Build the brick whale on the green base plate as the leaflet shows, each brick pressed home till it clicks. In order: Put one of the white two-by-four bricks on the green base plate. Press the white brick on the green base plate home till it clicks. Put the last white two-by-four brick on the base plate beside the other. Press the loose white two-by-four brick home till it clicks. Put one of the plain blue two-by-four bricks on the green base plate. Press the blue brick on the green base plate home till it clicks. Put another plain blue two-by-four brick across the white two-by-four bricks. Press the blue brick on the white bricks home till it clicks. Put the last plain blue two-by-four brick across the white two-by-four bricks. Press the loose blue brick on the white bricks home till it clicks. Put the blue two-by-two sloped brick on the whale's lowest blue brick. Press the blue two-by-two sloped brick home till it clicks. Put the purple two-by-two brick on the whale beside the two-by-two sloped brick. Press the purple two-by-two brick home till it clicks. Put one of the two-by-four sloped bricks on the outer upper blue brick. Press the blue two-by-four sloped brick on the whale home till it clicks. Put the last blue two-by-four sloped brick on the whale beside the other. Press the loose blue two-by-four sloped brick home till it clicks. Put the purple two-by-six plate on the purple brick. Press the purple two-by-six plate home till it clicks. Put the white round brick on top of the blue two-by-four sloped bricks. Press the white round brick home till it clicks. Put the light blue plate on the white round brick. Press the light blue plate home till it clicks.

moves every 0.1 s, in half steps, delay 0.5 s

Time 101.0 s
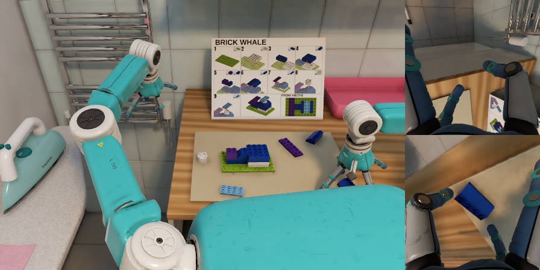C535 R601658413517598506470499595077t500455623i596500608m500545623r404500609e664607405 L458633482496593535435470570046t500530623i596500608m500470623r404500609e441601396

R500496500t500501500m500499500
R500484500t500504499i499500501m500493499r501500501
R500468500t500507498i495500504m500488497r504500503
R497448502501492502500t500510497m500485496r505500504
R488434507501480506500i495500504r505500504
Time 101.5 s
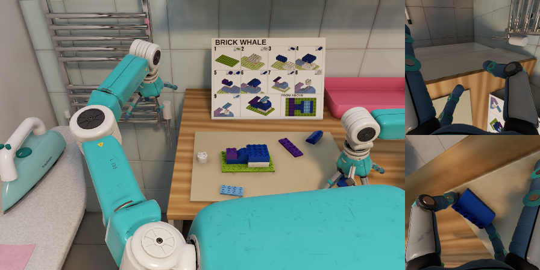C535 R601661413517598506470499595061t500463623i596500608m500538623r404500609e664609406 L458633482496593535435470570046t500530623i596500608m500470623r404500609e441601396

R472436516502460508500t500510498i495500504m500485497r505500504
R460448523502440508500i495500504r505500504
R449468528506426506500i494500504r506500504
R443486530508418507500i494500504r506500504
R441496531510416506500i494500504r506500504
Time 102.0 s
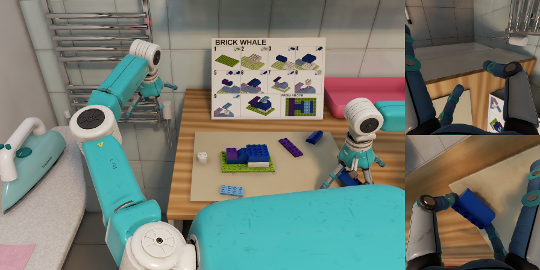C535 R600653414515599507466498594059t500464623i592500612m500536623r408500611e664606405 L458633482496593535435470570046t500530623i596500608m500470623r404500609e441601396

R442498532514416504500i494500503r506500503
R442498532516416500500i494500503r506500503
R442498532516416496500r506500503
R442498532514416492500i495500502r505500503e462506522
R442498532509418488500
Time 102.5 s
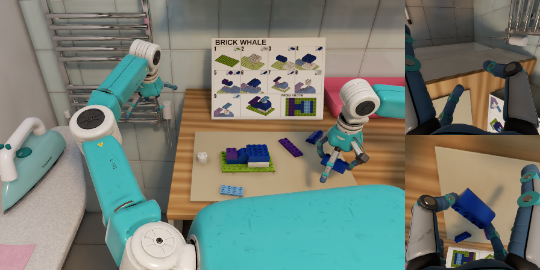C535 R587644421501599517417491555059t500464623i585500617m500536623r415500617e659604409 L458633482496593535435470570046t500530623i596500608m500470623r404500609e441601396

R441496533506418485500
R441498533501416486500
R443498534499416487500
R442498535499416489500
R441500533498416492500
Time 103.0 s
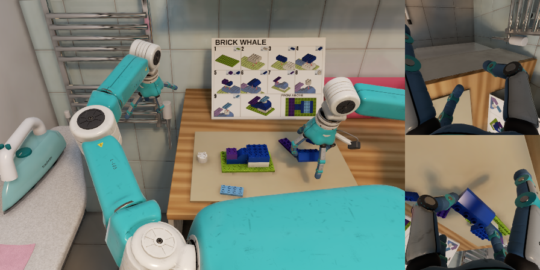C535 R571644430487596524403492479059t500464623i577500621m500536623r423500621e650608415 L458633482496593535435470570046t500530623i596500608m500470623r404500609e441601396

R442502532497416495500
R449504528499424498500
R456508525500436500500
R472508516498458501500
R486504508498478501500
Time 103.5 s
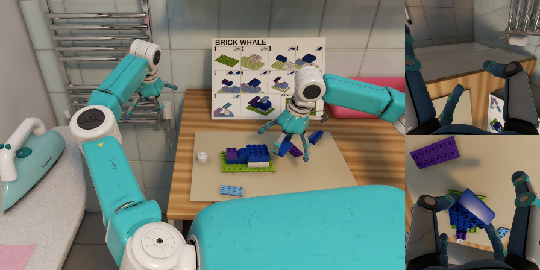C535 R554644440484598512445502416059t500464623i576500621m500536623r425500622e634610421 L458633482496593535435470570046t500530623i596500608m500470623r404500609e441601396

hold
R499498498501498502500
hold
R500498500
hold
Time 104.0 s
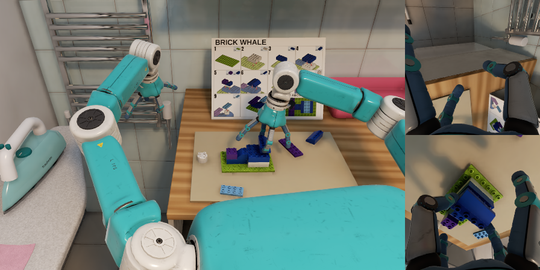C535 R543646446482598500498500400059t500464623i576500621m500536623r425500622e620613424 L458633482496593535435470570046t500530623i596500608m500470623r404500609e441601396

R501500497501500497500
R500502496
R499506494
R500510496501498497500
R501508497
R501504497500500500500
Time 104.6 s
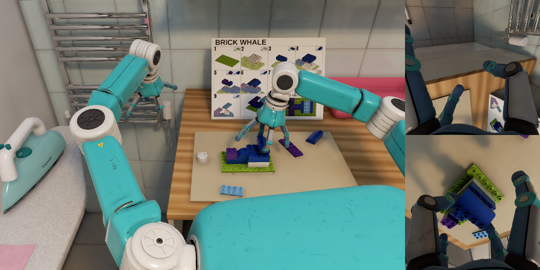C535 R543646446482598500500500400059t500464623i576500621m500536623r425500622e619613424 L458633482496593535435470570046t500530623i596500608m500470623r404500609e441601396

hold
hold
hold
Rt500505499m500493499
Rt500501500m500500501
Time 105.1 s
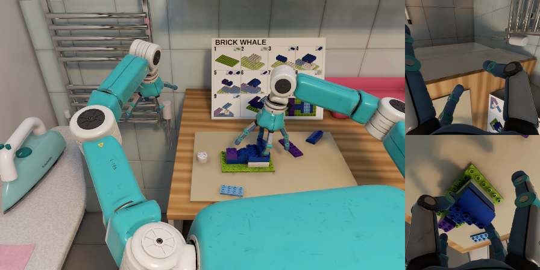C535 R543649445484599500501501400059t500464623i576500621m500536623r425500622e619614424 L458633482496593535435470570046t500530623i596500608m500470623r404500609e441601396

Rt500498500m500501500
R500500500t500497500m500503500
Rt500496500m500504500
Ri501500499m500504500r499500499
Ri506500497r494500497
Ri513500493r488500493
R499492498i513500493r484500490
R499482498i513500491r487500491
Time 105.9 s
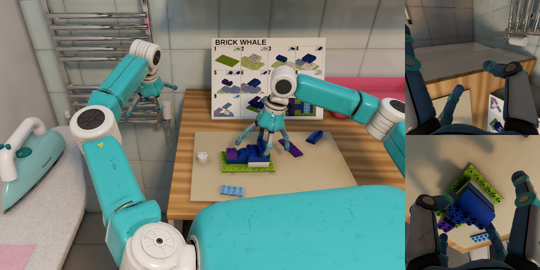C535 R543649445483599500501500400064t500461623i576500621m500538624r425500622e619614424 L458633482496593535435470570046t500530623i596500608m500470623r404500609e441601396

R499474498t500504500i511500492m500495500r489500491
R501472497t500505500
R502478499t500505500m500495500
R502488499501500497500t500505500m500494500
R500494500500500496500t500505500m500494500
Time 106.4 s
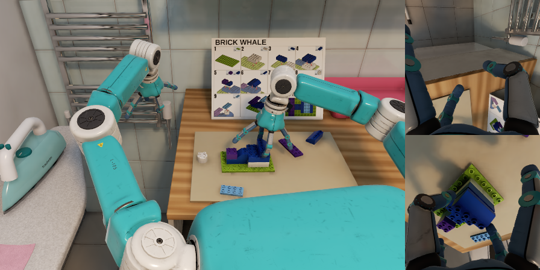C535 R543648445483599500501501400069t500459623i587500615m500542624r413500615e619614424 L458633482496593535435470570046t500530623i596500608m500470623r404500609e441601396

R500496500500500496500t500505500m500494500r499500500
R502498499500500496500t500505500m500494500
R502498499500500496500t500505500m500494500
R500498500502500495500t500506500m500494500
R499498498501500493500t500505500m500494500
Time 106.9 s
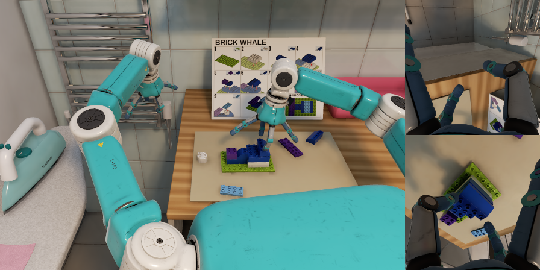C535 R543644445485599501501501400057t500465623i597500608m500536624r404500608e618611424 L458633482496593535435470570046t500530623i596500608m500470623r404500609e441601396

R501498497t500505500m500493500
R502498499500500496500t500505500m500494500
R502496499500500496500t500505500m500493499
R499496498499500494500t500505500m500493499
R499498498499500494500t500505500m500494500
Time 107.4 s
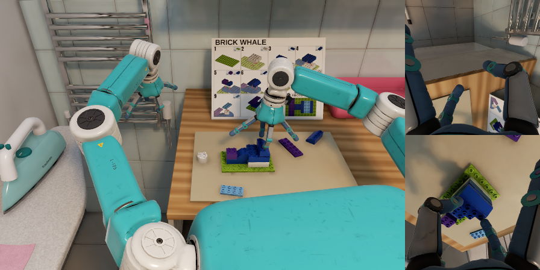C535 R543644446489599501501501400041t500473623i597500608m500527624r403500608e616610424 L458633482496593535435470570046t500530623i596500608m500470623r404500609e441601396

R502498499502500495500t500505500m500495500
R503498501502500495500t500505500m500495500
R502498499500500496500t500505500m500494500
R499498498500500496500t500505500m500494500e496484497
R499496498500500496500t500505500m500494500e498484497
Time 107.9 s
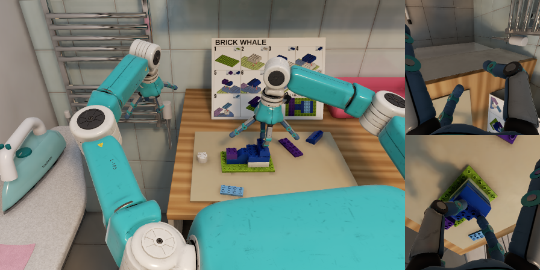C535 R543644445495600500501500400023t500481623i597500608m500517623r403500608e613609424 L458633482496593535435470570046t500530623i596500608m500470623r404500609e441601396

Rt500505500m500494500e497484499
Rt500505500m500494500
R502502499t500506499m500494499
R502508499t500506500e503500501
R502516499t500504498i499500501m500494497e501502502
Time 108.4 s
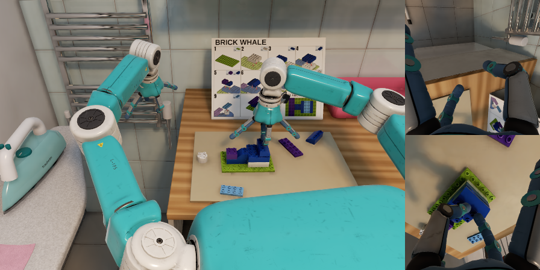C535 R544644445499600500501500400010t500488623i597500608m500511624r403500608e612607423 L458633482496593535435470570046t500530623i596500608m500470623r404500609e441601396

R500522500t500504498i497500502m500492496r503500502
R500522500t500505497i496500503m500490495r504500503
R500526500499500498500t500509495i495500504m500486492r505500504
R502526499t500510494i495500504m500485491r505500504
R503524501i495500504r505500504
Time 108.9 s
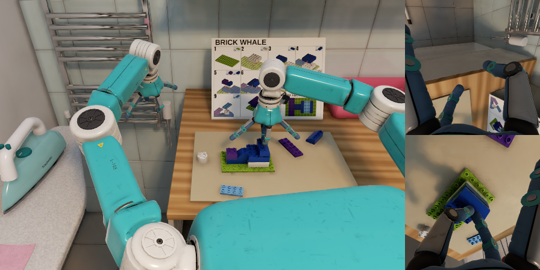C535 R544645445500600500501500400000t500495624i597500608m500505624r403500608e612605423 L458633482496593535435470570046t500530623i596500608m500470623r404500609e441601396

R503524501t500509495i495500504r505500504
Ri494500504r506500504
Ri494500504r506500504
Ri494500504r506500504
Ri494500503r506500503
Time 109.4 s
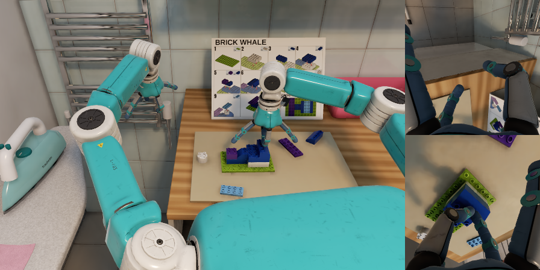C535 R544646445499600501501501400000t500495623i591500613m500503623r409500613e612606423 L458633482496593535435470570046t500530623i596500608m500470623r404500609e441601396

R503518501i495500503r505500503
R500508500
R500492500499500498500t500506496i501500500m500489493r499500500
R503474501502500499500t500494499i508500495m500504498r492500495
R513464507508506502500t500479501i513500491m500520500r487500491
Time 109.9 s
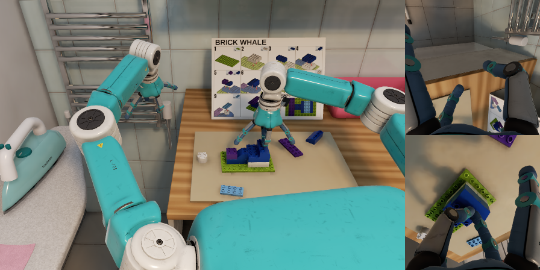C535 R544647445499600501501501400000t500495623i583500618m500503623r417500618e613606423 L458633482496593535435470570046t500530623i596500608m500470623r404500609e441601396

R532472516517514506500t500476501m500526501
R558486529523524512500t500496501i509500493m500508502r491500493
R585494544526534518500t500498500i507500494m500507501r493500494
R599502554521540518500t500493499i505500496m500510500e611508481
R607510559513542515500t500480499m500520499e599510476
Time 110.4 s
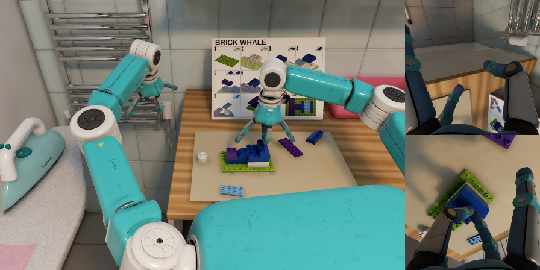C535 R545643446500600502500502400000t500492622i583500618m500504622r417500618e612605423 L458633482496593535435470570046t500530623i596500608m500470623r404500609e441601396

R606518562502544512500t500477500m500524500r499500499
R606528562490544510500t500484500
R600528559481540506500
R588530551477536504500
R565526539479526503500
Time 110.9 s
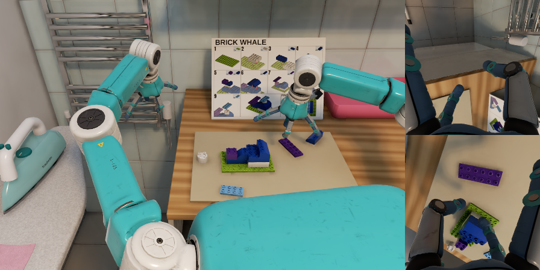C535 R564641457490597523471519406037t500474623i596500609m500525623r404500609e633604421 L458633482496593535435470570046t500530623i596500608m500470623r404500609e441601396

R538518522484514500500
R514508508493506499500
R503502501497502499500
hold
hold
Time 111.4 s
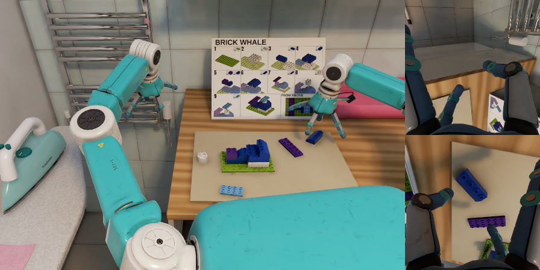C535 R591649473490599513437504422077t500455623i597500608m500545623r404500608e647610416 L458633482496593535435470570046t500530623i596500608m500470623r404500609e441601396

R499496498
R499500498
R499510498
R501524497
R501534497501498502500
R502534499t500505500m500495500
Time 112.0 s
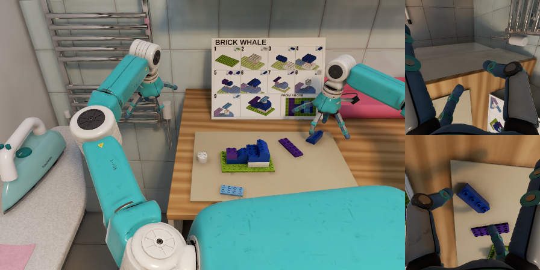C535 R594652475491599508434500425078t500454623i597500608m500546623r404500608e646611417 L458633482496593535435470570046t500530623i596500608m500470623r404500609e441601396

R500524500e505508497
R499516498t500505500e502500499
R499504498t500505500m500495500
Rt500505500m500495500
Rt500505500m500495500
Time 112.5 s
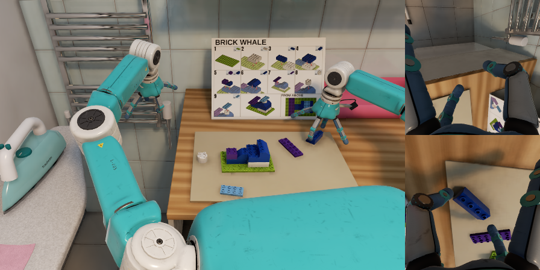C535 R594658475490599508434500424078t500454623i597500608m500546623r404500608e647614417 L458633482496593535435470570046t500530623i596500608m500470623r404500609e441601396

Rt500505500m500495500
Rt500501500m500498500
R499488498t500504499i499500501m500493499r501500501
R499476498t500508498i496500503m500487497r503500503
R495452496504500500500t500510497i494500505m500484496r505500504
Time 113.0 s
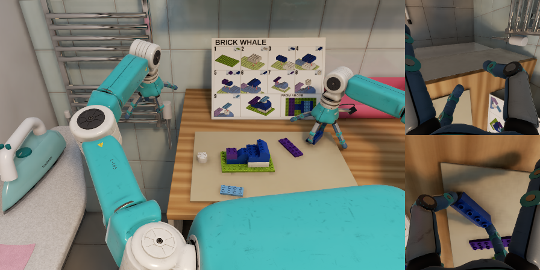C535 R594661475490599508434500424063t500462623i597500608m500539624r404500608e648615417 L458633482496593535435470570046t500530623i596500608m500470623r404500609e441601396

R489430492507496501500t500510497m500485496r505500504
R470416483512488500500t500511497i495500504m500485496r505500504
R447416470518482499500i495500504r505500504
R425436460521476497500i495500504r506500504
R414460454523470496500i494500504r506500504
R409482452520468495500i496500503r506500504
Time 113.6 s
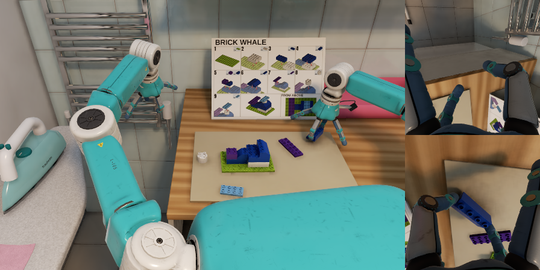C535 R593654474490599510435501424059t500464623i592500612m500537623r407500611e648611416 L458633482496593535435470570046t500530623i596500608m500470623r404500609e441601396

R409494452518470495500r506500503e461490513
R407498453506468494500i498500501r506500503e443486516
R407498453493468492500i499500500r506500503
R408504455484468493500i501500500r505500503
R410508454480466493500i498500501
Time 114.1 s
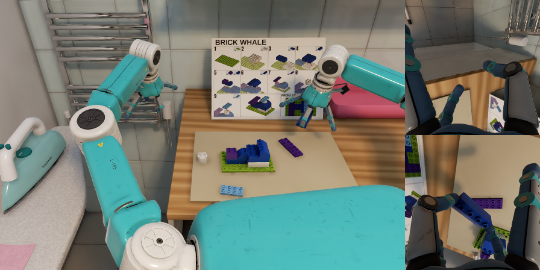C535 R578638466489596524450515415059t500465623i587500616m500537623r414500616e644605417 L458633482496593535435470570046t500530623i596500608m500470623r404500609e441601396

R419514458476468495500i496500502
R428516465477472497500
R450514476483482498500
R473510485488490500500i497500501
R492504493494496501500
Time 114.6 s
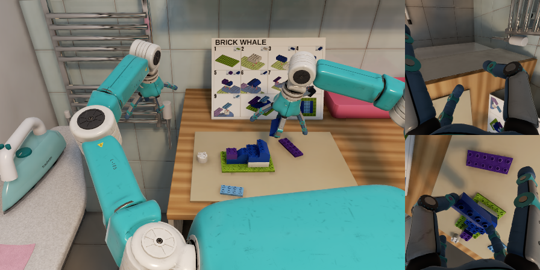C535 R553638454487597522479519404059t500465623i583500618m500537623r422500621e627602422 L458633482496593535435470570046t500530623i596500608m500470623r404500609e441601396

Ri497500501
R500498500
R500498500500500500500
hold
hold
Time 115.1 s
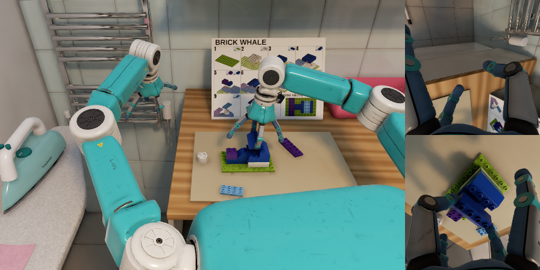C535 R536643445488599501501501400059t500465623i578500621m500537623r424500622e610606423 L458633482496593535435470570046t500530623i596500608m500470623r404500609e441601396

R500498500
R501502502
R501506502499500498500
R503510501
R504514500
R504516500
R503516498
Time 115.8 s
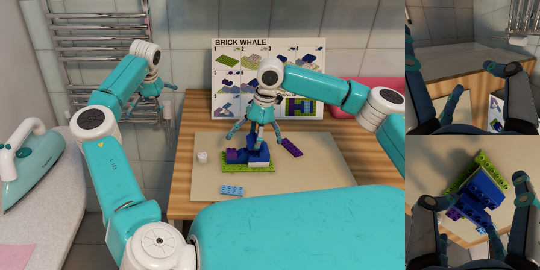C535 R536643445488599500501500400059t500465623i576500621m500537623r424500622e610606423 L458633482496593535435470570046t500530623i596500608m500470623r404500609e441601396

R502514499
R502510499
R500506500
hold
hold
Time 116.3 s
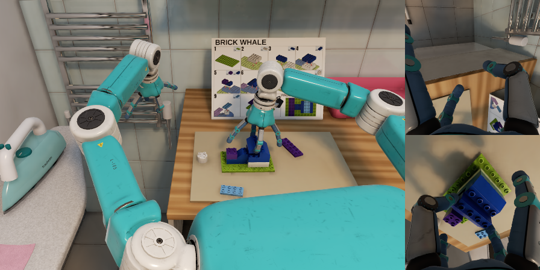C535 R537646446488599500501500400059t500465623i576500621m500537623r424500622e611608423 L458633482496593535435470570046t500530623i596500608m500470623r404500609e441601396

Rt500509498m500487497
Rt500504499m500494499
Rt500499500m500501500
Rt500498500m500502500
Rt500497500m500503500
Rt500496500m500503500
Rt500495500i508500496m500504500r491500495
Ri512500494m500503500r486500492
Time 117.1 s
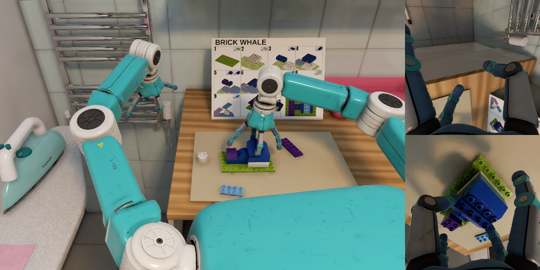C535 R537649446488599500501500400060t500464623i576500621m500537623r424500622e611610424 L458633482496593535435470570046t500530623i596500608m500470623r404500609e441601396

Ri512500493r486500491
Ri511500492r488500491
Ri508500494
R501488497i508500494r494500495
R501478497t500502500m500498500r496500497
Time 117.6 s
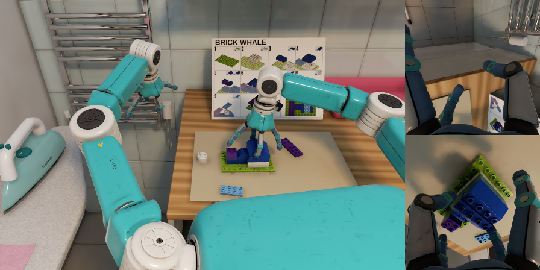C535 R537650446489599500501500400069t500459623i579500620m500541623r421500620e611610424 L458633482496593535435470570046t500530623i596500608m500470623r404500609e441601396

R499472498t500505500m500495500r497500498
R500472500i501500499
R500480500t500505500m500495500
R500490500501500497500t500505500m500495500
R499496498t500505500m500495500
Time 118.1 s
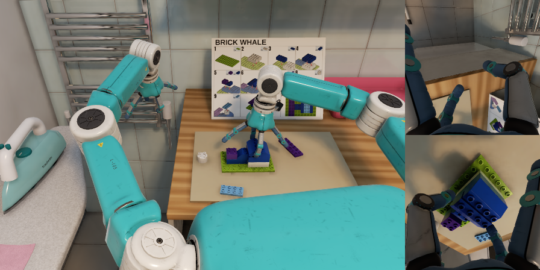C535 R537648446488599500501500400071t500458623i595500610m500543623r406500610e611609424 L458633482496593535435470570046t500530623i596500608m500470623r404500609e441601396

R499498498501500497500t500505500m500495500
R499498498501500497500t500505500m500495500
R499498498500500496500t500505500m500495500
Rt500505500m500495500
R497498499501500497500t500505500m500495500
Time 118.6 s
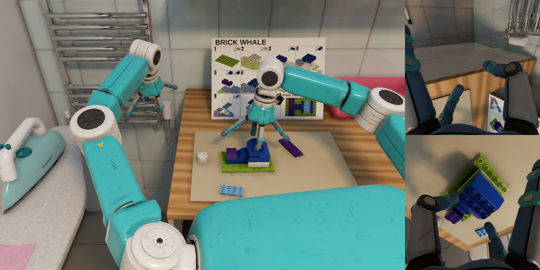C535 R537644446490599500501500400058t500465623i595500610m500536623r404500608e610607423 L458633482496593535435470570046t500530623i596500608m500470623r404500609e441601396

R499498498501500497500t500505500m500495500
R499498498500500496500t500504500m500495500
R499498498t500504500m500495500
R499498498501500497500t500504500m500495500
R499496498501500497500t500504500m500495500
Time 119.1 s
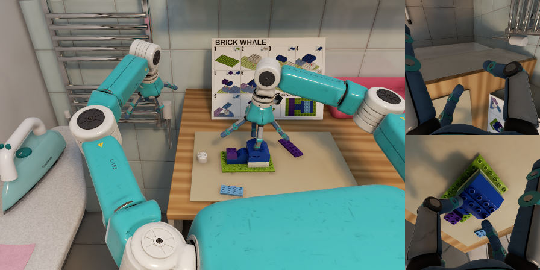C535 R537644446492600500501500400044t500472623i595500610m500529623r404500609e608606423 L458633482496593535435470570046t500530623i596500608m500470623r404500609e441601396

R497496499500500496500t500504500m500495500
Rt500504500m500495500
R499498498501500497500t500504500m500495500
R499498498501500497500t500504500m500495500
R498498497500500496500t500504500m500495500
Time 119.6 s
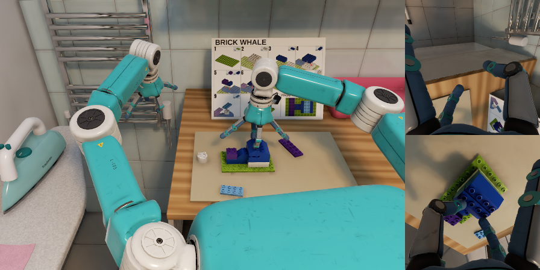C535 R536644445496600500501500400030t500479623i595500610m500523623r404500609e607606423 L458633482496593535435470570046t500530623i596500608m500470623r404500609e441601396

R499498498t500504500m500495500e494490497 Le500498500
R500498500499500498500t500504500m500495500
Rt500504500m500494500
R499498498t500505500m500494500
R499502498t500505500m500494499
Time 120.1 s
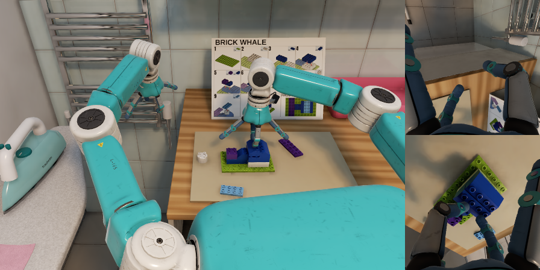C535 R536644445499600500501500400018t500485623i595500610m500516623r404500609e604605422 L458633482496593535435470570046t500530623i596500608m500470623r404500609e441601396

R499510498t500505500m500494499
R499518498t500505500m500495500
R502522499t500501499m500498499
R502528499499500498500t500505497i499500500m500492496r501500501
R502532499t500509495i497500502m500487492r504500504
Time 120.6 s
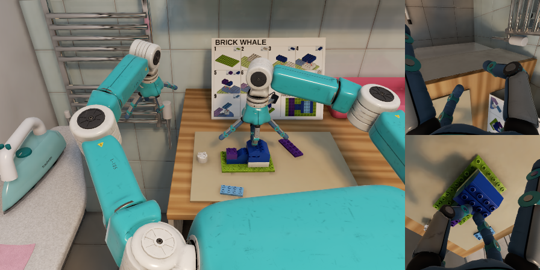C535 R536644445500600500501500400004t500491623i595500610m500509624r404500609e603604422 L458633482496593535435470570046t500530623i596500608m500470623r404500609e441600396

R500532500t500509495i495500504m500486492r507500505
Ri495500504m500487493r506500505
R499532498i496500503r505500504
Rr506500504
Ri498500501
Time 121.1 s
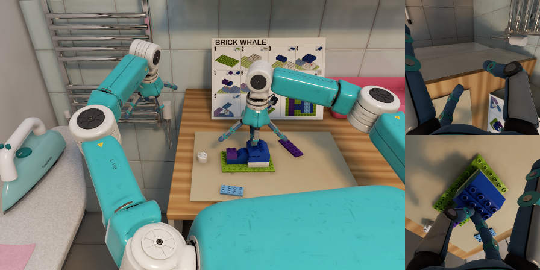C535 R535646445500600501501501400000t500495622i592500612m500504622r405500609e603605422 L458633482496593535435470570046t500530623i596500608m500470623r404500609e441600396

Rr505500504
Rr506500503
Ri501500499r506500503
Rr503500502
Rr504500502
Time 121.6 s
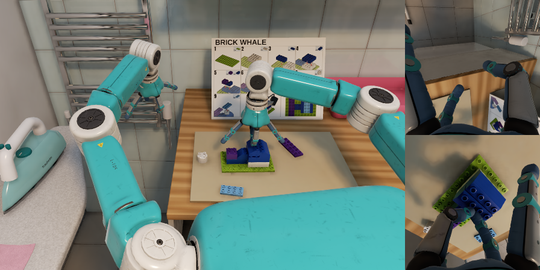C535 R535646445500600501501501400000t500496622i586500617m500504622r414500617e603605422 L458633482496593535435470570046t500530623i596500608m500470623r404500609e441601396

Rr504500502
Rr502500501
Rr502500501
hold
hold
R498534501
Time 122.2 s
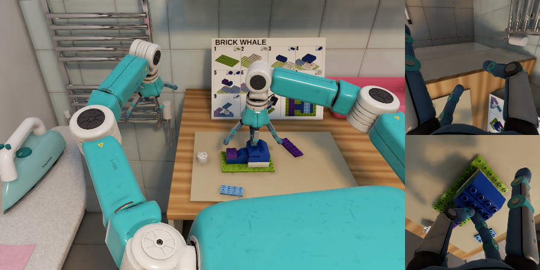C535 R535646445500600501501501400000t500496622i581500620m500504622r421500620e603605422 L458633482496593535435470570046t500530623i596500608m500470623r404500609e441601396

hold
hold
R497536499t500508496
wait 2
R497524499
R497514499m500488494
R499504498498500501500t500497501m500500499r495500497
R502492499499500503500t500476503i508500494m500523503r486500492
R504490500499500507500t500461502i513500491m500534502r485500491
R507492501501500513500t500467500m500537501
R510496501502500515500t500479498m500526499r494500495
R512500500501500513500r496500496
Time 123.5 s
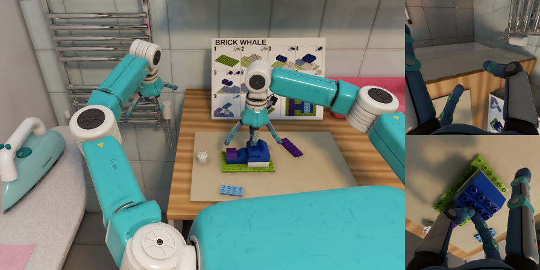C535 R535646445501600500501500400000t500496622i581500620m500504622r423500622e603605422 L458633482496593535435470570046t500530623i596500608m500470623r404500609e441601396

R506508499500500509500i503500497
R502514499500500504500t500504500i504500497m500495500r495500495
R500514500m500495500
R500512500t500505500m500495500
R502506499t500505500m500495500
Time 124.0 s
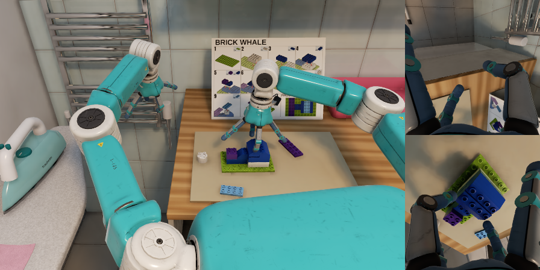C535 R536645446492600501501501400066t500459624i591500613m500538624r409500613e608606423 L458633482496593535435470570046t500530623i596500608m500470623r404500609e441600396

Rt500505500m500499500
R500500500t500505500
Rt500505500
Rt500503499m500493499r496500497
Rt500505498i499500500m500487497r498500499
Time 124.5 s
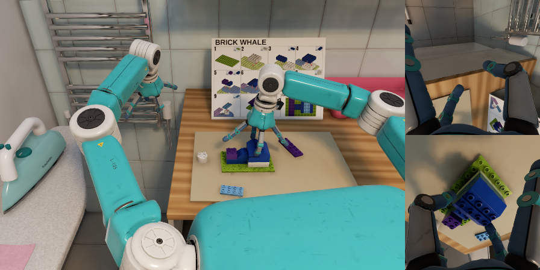C535 R537648446488599501501501400066t500460623i594500611m500539623r408500612e612609424 L458633482496593535435470570046t500530623i596500608m500470623r404500609e441600396

Rt500508498i496500503m500482496r502500502
Rt500509498i494500505m500484496r506500505
Ri495500504r507500505
R500494500i497500502r506500504
R500492500r504500503
